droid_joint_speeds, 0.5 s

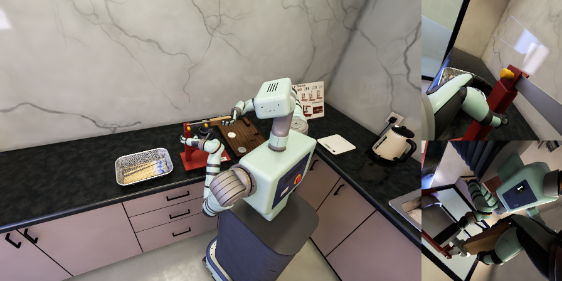R joints 89 75 -102 100 0 82 -59, 444 -121 277, 37 92 9, -93 38 0, 40, tips 13 12 104, 18 65 105, 3 66 105. L joints 23 -2 -33 120 -23 -95 150, 511 69 214, 90 -36 -26, -38 -93 0, 55, tips 12 -6 104, 18 -73 106, 4 -73 106. Torso joints 262. Base. Camera -205 583 918, 55 -53 -64, -67 -74 5

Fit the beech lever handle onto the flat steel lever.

[-0.04, 0.25, 0.00, 0.07, -0.17, 0.21, -0.03, 0.50, 0.000, 0.000, 0.000, 0.000, 0.000, 0.000, 0.000, 0.000, 0.000, -0.21, 0.05, -0.11, 0.33, -0.02, -0.10, -0.07, 0.32, 0.000, 0.000, 0.000, 0.000, 0.000, 0.000, 0.000, 0.000, 0.000, -0.001, 0.000, 0.000, 0.000]
